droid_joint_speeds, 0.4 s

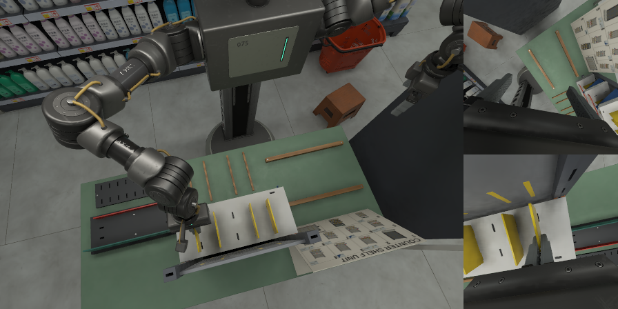R joints 116 40 -119 99 -66 4 -32, 600 -322 365, 28 0 -96, 0 -100 0, 3. L joints 158 50 -135 126 -78 38 -161, 380 380 508, 0 0 -100, 71 -70 0, 110. Torso joints 823. Base. Camera 667 -220 1109, -35 8 -93, 23 97 -1

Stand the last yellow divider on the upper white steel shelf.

[-0.14, -0.01, -0.02, -0.01, 0.08, -0.12, 0.00, 1.00, 0.01, 0.00, 0.00, 0.01, 0.00, 0.00, 0.01, 0.00, 0.000, 0.000, 0.000, 0.000]
